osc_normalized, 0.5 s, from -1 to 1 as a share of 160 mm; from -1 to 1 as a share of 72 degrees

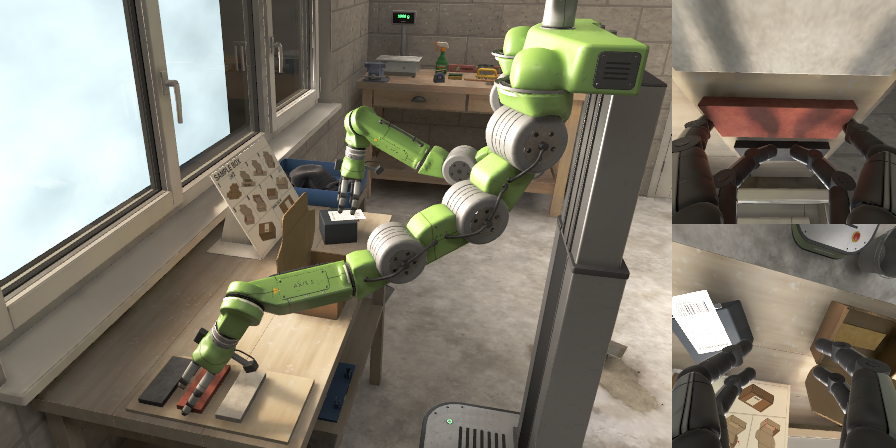R 518 -224 179, 14 8 -99, -26 97 4, 69, tips 19 -43 147, 18 42 146, -18 43 147, -18 -43 147. L 691 440 28, 50 0 -86, 1 100 1, 126, tips 18 71 145, 18 -82 142, -18 -15 142, -18 15 142. Base. Camera 190 1238 822, 22 -88 -43, -97 -24 0

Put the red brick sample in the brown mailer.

[0.002, 0.001, -0.001, 0.000, 0.000, 0.000, -0.10, 0.000, 0.000, 0.000, 0.000, 0.000, 0.000, 0.000, 0.000, 0.000, 0.000, 0.000, 0.000, -0.029, -0.020, 0.178, -0.003, 0.012, -0.001, -0.93, 0.000, 0.007, 0.000, 0.000, 0.000, 0.000, 0.000, 0.000, 0.000, 0.000, 0.000, 0.000, 0.000, 0.000, 0.000]
